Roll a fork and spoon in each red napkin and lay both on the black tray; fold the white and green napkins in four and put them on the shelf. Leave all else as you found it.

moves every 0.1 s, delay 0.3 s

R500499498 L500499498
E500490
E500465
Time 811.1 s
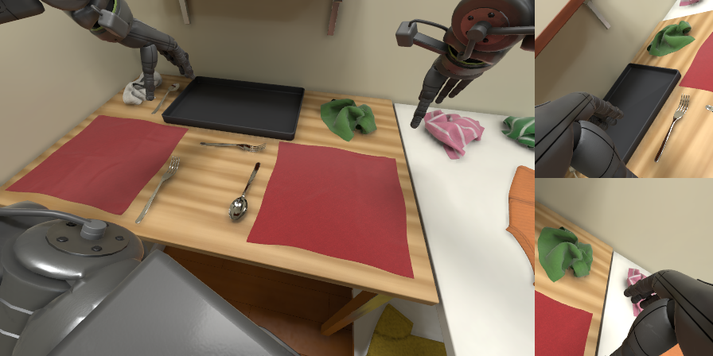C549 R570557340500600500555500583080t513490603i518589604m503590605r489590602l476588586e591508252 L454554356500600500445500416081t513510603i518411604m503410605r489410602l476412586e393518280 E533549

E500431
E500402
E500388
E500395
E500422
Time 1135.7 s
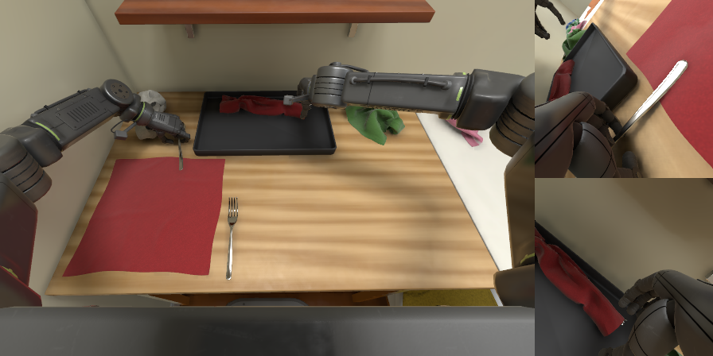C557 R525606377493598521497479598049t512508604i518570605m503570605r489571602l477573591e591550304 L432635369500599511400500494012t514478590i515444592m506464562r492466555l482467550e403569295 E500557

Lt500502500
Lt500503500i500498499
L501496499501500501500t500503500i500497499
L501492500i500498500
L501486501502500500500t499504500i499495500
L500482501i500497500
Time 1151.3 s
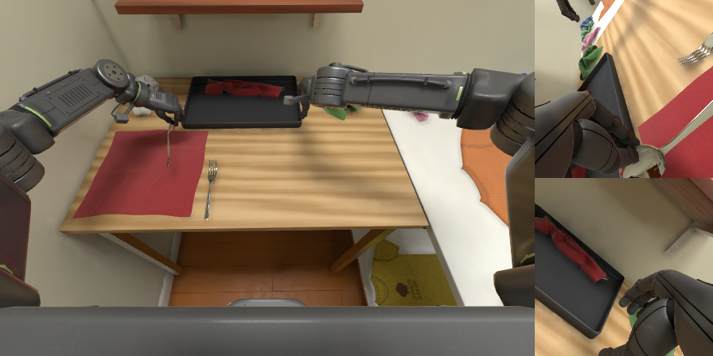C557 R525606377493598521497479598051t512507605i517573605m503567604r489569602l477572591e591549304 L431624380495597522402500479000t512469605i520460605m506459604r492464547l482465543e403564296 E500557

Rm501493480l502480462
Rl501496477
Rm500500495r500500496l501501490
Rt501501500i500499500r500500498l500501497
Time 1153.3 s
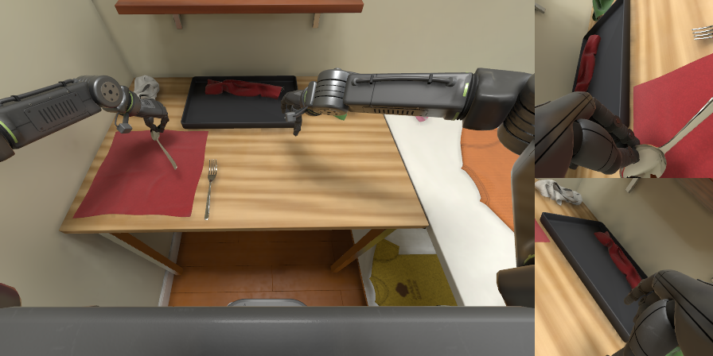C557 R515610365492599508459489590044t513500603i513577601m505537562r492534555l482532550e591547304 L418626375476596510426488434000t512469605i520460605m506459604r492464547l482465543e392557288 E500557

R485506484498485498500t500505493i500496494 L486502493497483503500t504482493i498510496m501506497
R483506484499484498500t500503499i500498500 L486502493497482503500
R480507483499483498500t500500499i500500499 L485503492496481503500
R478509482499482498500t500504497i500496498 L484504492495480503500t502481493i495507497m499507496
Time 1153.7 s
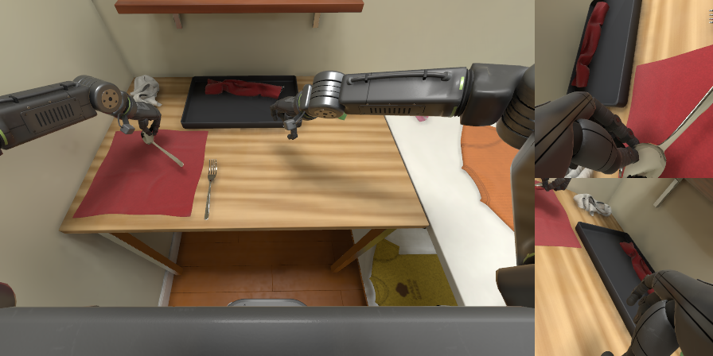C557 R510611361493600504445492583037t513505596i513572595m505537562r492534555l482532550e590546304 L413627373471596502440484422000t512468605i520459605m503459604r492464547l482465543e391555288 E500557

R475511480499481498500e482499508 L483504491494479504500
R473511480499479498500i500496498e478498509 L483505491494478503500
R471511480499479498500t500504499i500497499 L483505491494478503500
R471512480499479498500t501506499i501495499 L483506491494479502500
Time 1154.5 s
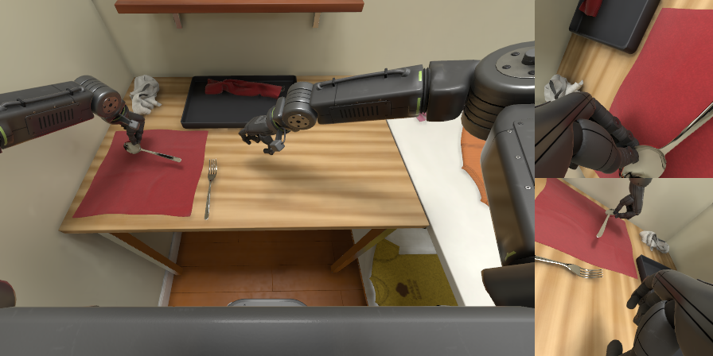C557 R493619348498600500413498550024t514514591i513564591m505537562r492534555l482532550e579545309 L401630367471592475485470406000t512468605i519460605m506459604r492464547l482465543e392553289 E500557

R472512484501484499500t500501500 L491506493497489500500e505503505
R473512485501486500500t500503500 L493506494498492500500e504505504
R475512487500487500500t500502499i500497499 L496506495e503505503
R475512489500489500500t501500500i500499500 L498505496499498501500e503505502
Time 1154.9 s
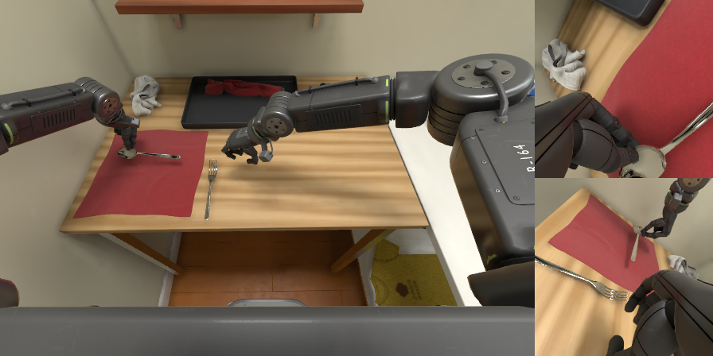C557 R481624342500600500403500526018t514517590i514559591m505537562r492534555l482532550e568552312 L396633364477590464506464407000t512468605i519460605m506459604r492464547l482465543e394554290 E500557

R476513490500490500500t500501500i500498500 L499506497e504503503
R475513491501491501500i500501500 L499506497e503504502
R476512491500492501500t500501500i500501500 L500506497e503503502
R478511492500493501500 L500506497e502505500
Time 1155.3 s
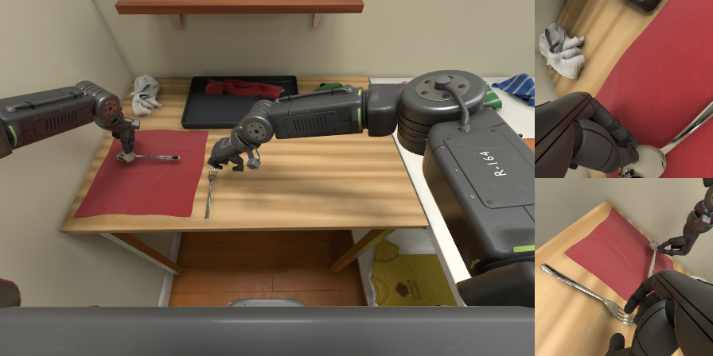C557 R473628339500600500401500513016t514519590i514558591m505537562r492534555l482532550e562556313 L395636363478590462509463408000t512468605i519460605m506459604r492464547l482465543e394555291 E500557

R481510493500494500500 L501505497e503504503
R485508494501495500500 L501504498
R490505496 L501502498
hold
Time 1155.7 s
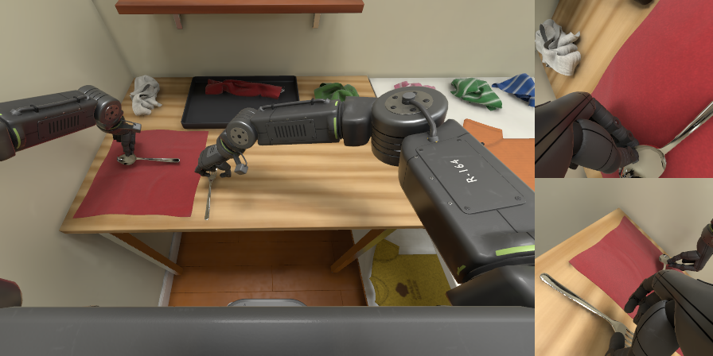C557 R464633336500600499400500502015t514520590i514559591m505537562r492534555l482532550e552564312 L394638362478589461509463408000t512468605i519460605m506459604r492464547l482465543e395557291 E500557

hold
hold
hold
hold
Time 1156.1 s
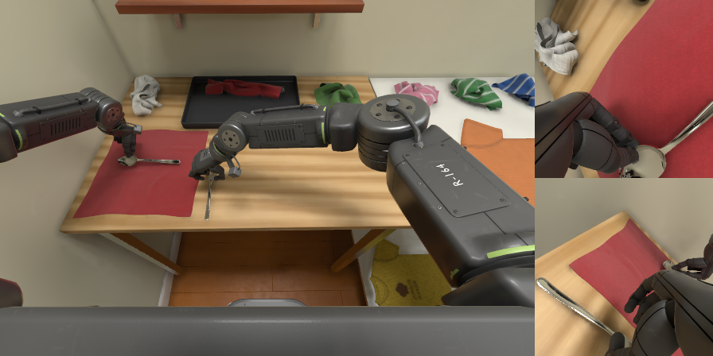C557 R461635335500600500400500500015t514520590i514559591m505537562r492534555l482532550e549565312 L394639362478589461509462408000t512468605i519460605m506459604r492464547l482465543e395557291 E500557

hold
R502499498
R503499498
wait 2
R501499499
hold
R501500499500499500500 Lt502488496i499505498m499505498
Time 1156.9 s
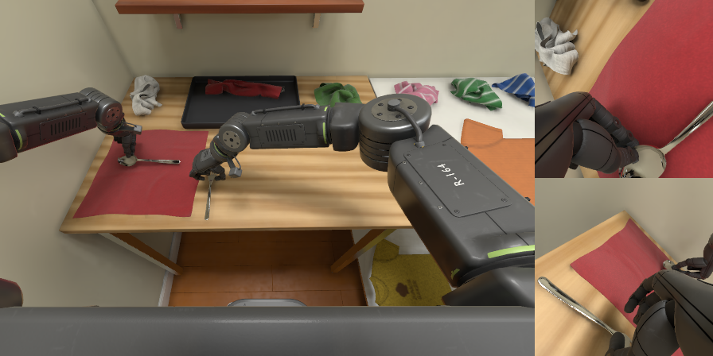C557 R461635335500600500400500500015t514520590i514559591m505537562r492534555l482532550e550565312 L394639362478589461509462408000t512468605i519460605m506459604r492464547l482465543e395557291 E500557

R500501498 Lt500497499i500501499m500501499
R500503497 Lt500501500i500499500m500499500
R499505497500499500500 Lt500501500i500498501m500498500
R499507497t500501500i500499500 Lt500499499i500499500m500499500
R498508496500499500500t500504499i500496499m500500499r500500499l500501499 L501498499t501499500i500498501m500499500
R498509496500498500500t500501500i500499500m500500501r500499500l500501500 Lt501502500i500493502m500497500
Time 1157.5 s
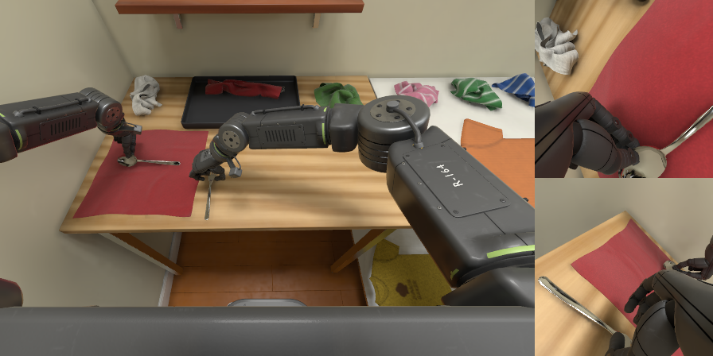C557 R461636335500600500400500499015t514520590i514559591m505537562r492534555l482532550e549566311 L394639362478589461509462408000t511471605i519461605m506458604r492464547l482465543e395557291 E500557

R498509496m500500501 Lt501507499i501483501m500490500r500501503l500501502
R498509496m500500501 Lt501502499i500491499m500496500l501502502
R498508496500499501500 Lt501505499i500491499m500493501l501502503
R499508497r500501500 Lt500501500i501498500m500497501r500501505l500501505
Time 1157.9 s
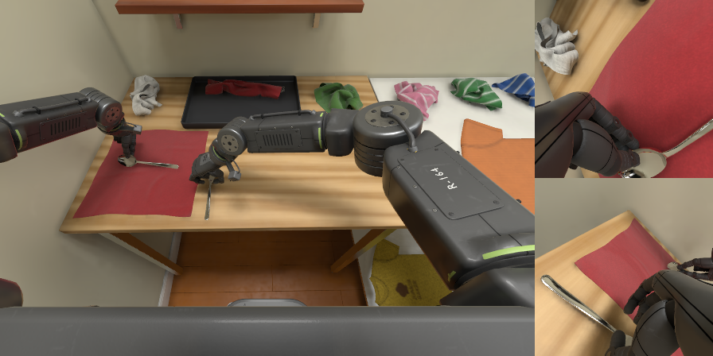C557 R460639334500600500400500497012t514522590i514557591m505537562r492534555l482533550e548569311 L394639362478589461509462408004t512472605i519456606m505456604r492464547l482465543e395557291 E500557

R500508498500499500500 L501498499t500507500i501494500m500491500
R500507498 L502497500501500499500t500504500i501497500m500495500r500500503l500500503
R500506498 L502495500502500499500t500508500i500492500m500491500r500500502
R501505498 L502492500503500498500t500502500i500497500m500497500r500500502l501500501
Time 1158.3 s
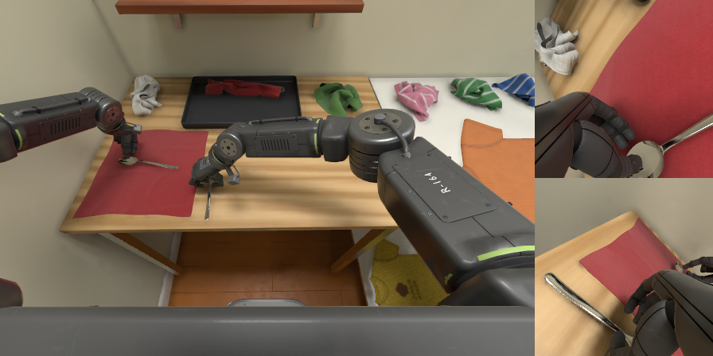C557 R459642333500600499400500496013t514521590i514557591m505537563r492533555l482533550e547571310 L394639362478589461509462408017t513476604i519446605m505449605r492465550l482467546e395557291 E500557

R501504499 L503487500505500497500t500506500i500493500m500493500
R501504499 L503483501507500495500t500502500i500497500m500497500
R501504499 L504481501508500494500t500508500i500492500m500492500
R501503498 L503482501508500494500t500503500i500498500m500497500
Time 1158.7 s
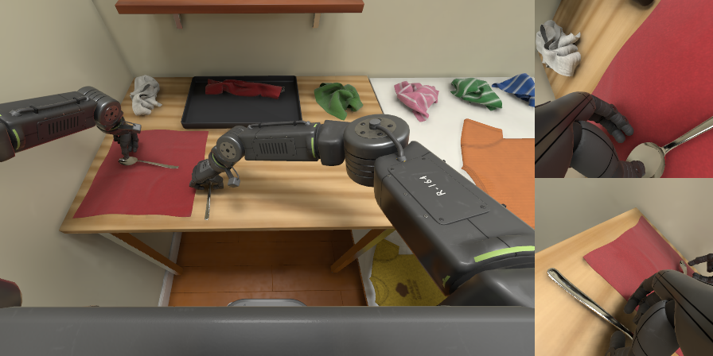C557 R459644333500600499400500495013t514521590i514557591m505537563r492534556l482533550e546573309 L394638363479590463509464407030t512483604i520440606m506440605r492466554l482467549e394556290 E500557

R501502499 L503484500507500495500t500507500i500493500m500493500
R501502499 L503487500505500496500t500504500
hold
L502496499
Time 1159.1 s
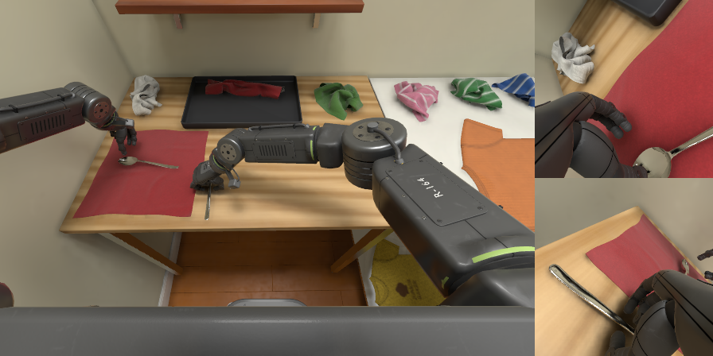C557 R459646333500600500400500495013t514521590i514557591m505537563r492534556l482533550e545574309 L396632364485595472507473404042t512489604i520434606m506434605r492466555l482467550e389554285 E500557

hold
L501499499501500500500
L501499499
hold
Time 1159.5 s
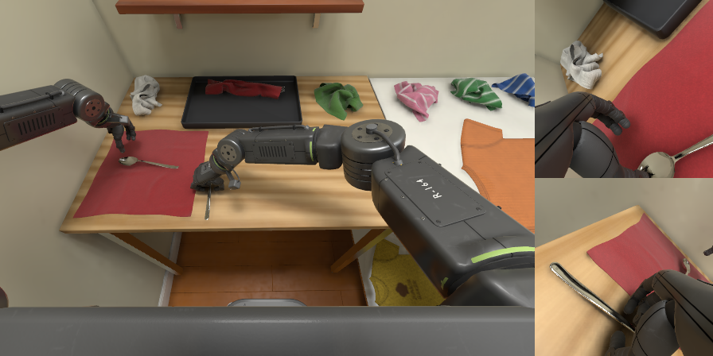C557 R459647333500600499400500495013t514521590i514557591m505537563r492534556l482533550e545575309 L396629364488596475506476403051t512492604i520429606m506429605r492466555l482467550e388553284 E500557

hold
Rt500504500i500496500
Rt501505500
Ri501495500
Ri500495500
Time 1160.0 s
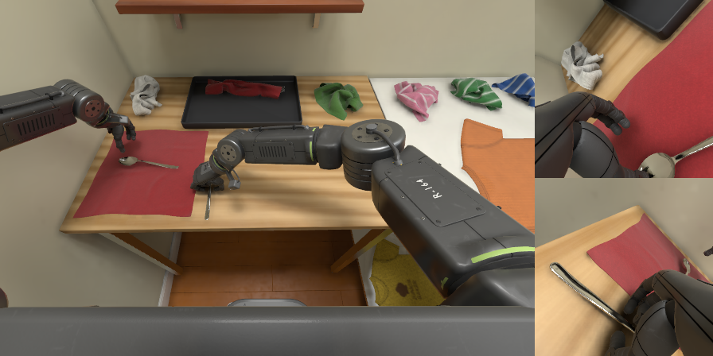C557 R459647333500600500400500495012t514522590i514557591m505537563r492534556l482533550e545575309 L396630364488596476506476403051t512492604i520429606m506429605r492466555l482467550e388553284 E500557

Ri501495500
Rt500501500i501495500
Rt500502500i501495500
Rt499503500i500495500
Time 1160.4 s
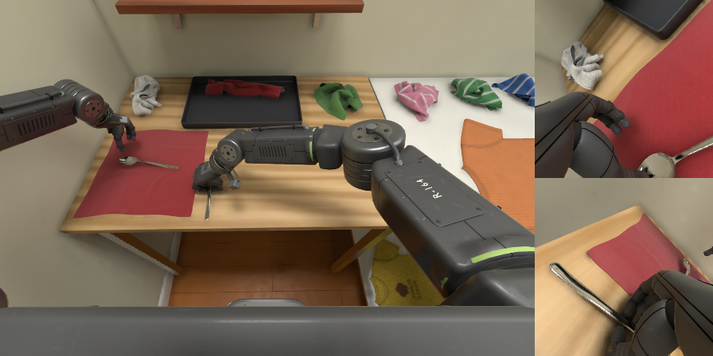C557 R459647333500600500400500495005t515526590i515551592m505537563r492534556l482533550e545575309 L396630364488596476506476403051t512492604i520429606m506429605r492466555l482467550e388553284 E500557

Rt500503500i500495500
Rt500504500i500495500
Rt500501499i500498499
Rt501503498i501497497m500500497r500500498l500500498
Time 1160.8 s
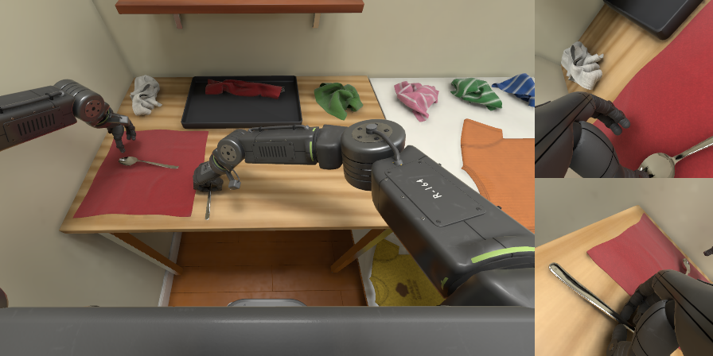C557 R459647333500600500400500495000t514528591i516546592m505537563r492534556l482533550e545575309 L396630364488596476506476403051t512492604i520429606m506429605r492466555l482467550e388553284 E500557

Rl501500498
Rt501505498i501495498r500500497
Rm500500497l501500498
Rt500503499r500500498
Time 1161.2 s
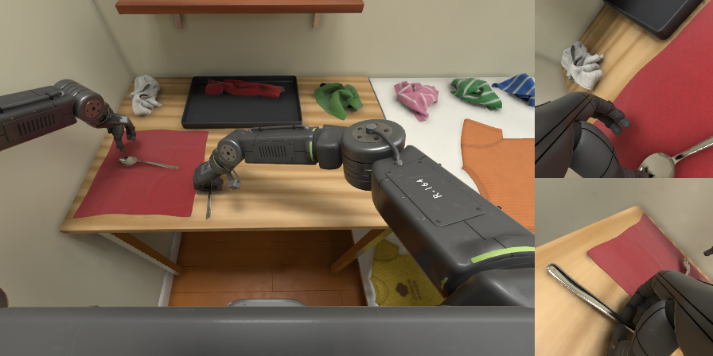C557 R459647333500600500400500495000t515529590i516545591m505537560r492534554l482533549e545575309 L396630364488596476506476403051t512492604i520429606m506429605r492466555l482467550e388553284 E500557

Rt500503499i501497499m500500497r500500498l500500498
Rm500500497r500500498l500500498
Rt500504499r500500498
Ri500497498r500501498l500500498
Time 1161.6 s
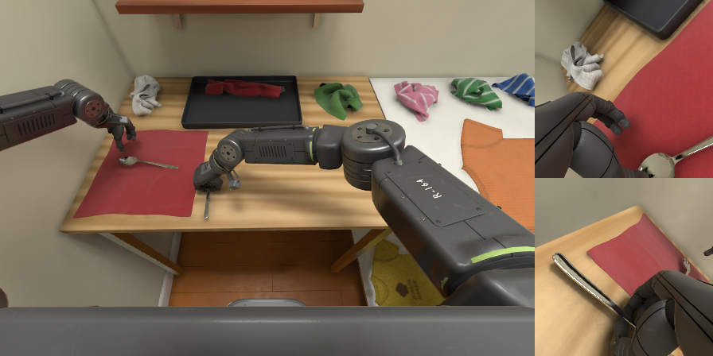C557 R459647333500600500400500495000t515532589i516541591m505537558r492534552l482533547e545575309 L396630364488596476506476403051t512492604i520429606m506429605r492466555l482467550e388553284 E500557

R501498498m500501499
R501496498l500501499
R502494499r500501499
R502492499
R502490499
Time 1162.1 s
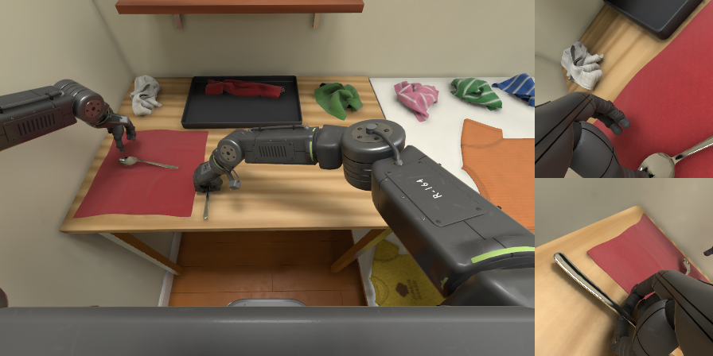C557 R459647333500600500400500495000t515533590i517541591m505537555r492535549l482534544e545574309 L396630364488596476506476403051t512492604i520429606m506429605r492466555l482467550e388553284 E500557

R501490498
R501492499
R501495499
hold
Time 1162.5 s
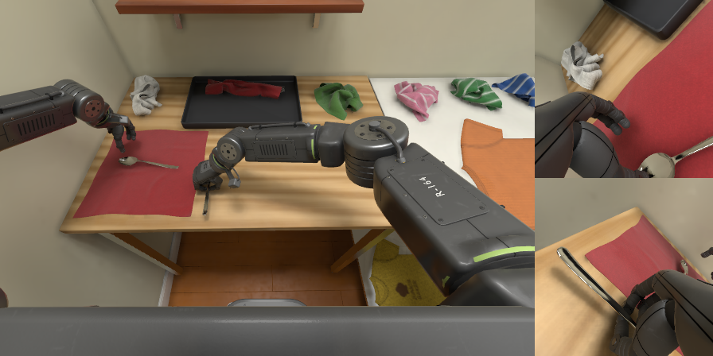C557 R459644333500600500400500495000t515532590i517541591m505538554r492535549l482535544e546573309 L396630364488596476506476403051t512492604i520429606m506429605r492466555l482467550e388553284 E500557

hold
hold
R501503498
R501507498
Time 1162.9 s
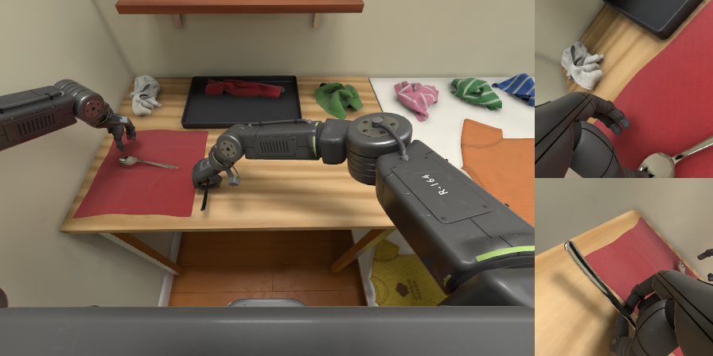C557 R459643333500600500400500495000t515532590i517541591m505538554r492535549l482535544e546572310 L396630364488596476506476403051t512492604i520429606m506429605r492466555l482467550e388553284 E500557

R501510498
R501510499
Rt500503499i499499499m500499502r500500501l500500501
Rt500501500i499503500m500499505
